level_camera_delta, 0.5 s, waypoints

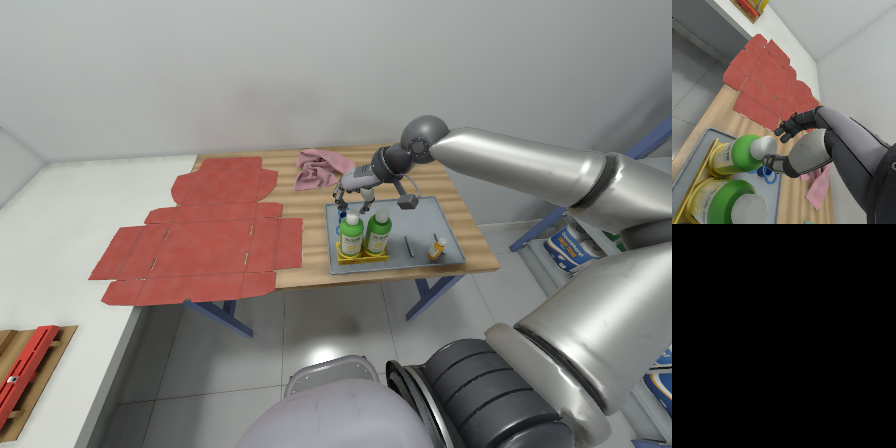R 37 377 319, 0 100 0, -96 0 28, 28, tips 13 18 104, 20 59 106, 6 58 105, -8 36 47. Base. Camera 573, 0 81 59, 100 0 0

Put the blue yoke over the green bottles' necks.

R492539578501465499518t500492500i500509500m500510500r500498508 B500500500
